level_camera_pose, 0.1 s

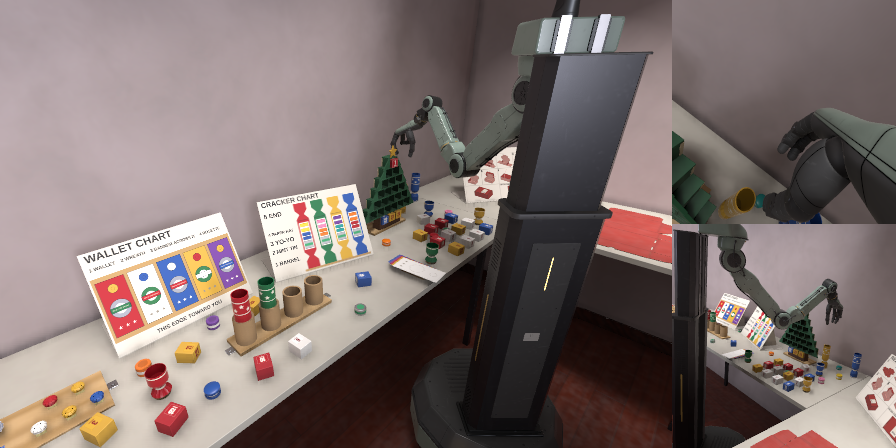R 320 408 1708, 0 100 0, -73 0 68, 62, tips 19 16 149, 31 96 150, 8 97 150, -14 49 79. Base. Camera 727, -1 42 91, 100 2 0
R580602677500600500427500568062t500500500i500500500m500500500r500500500 B500500500

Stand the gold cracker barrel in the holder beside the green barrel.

R582610678500600500430500571062t500499500r500500499
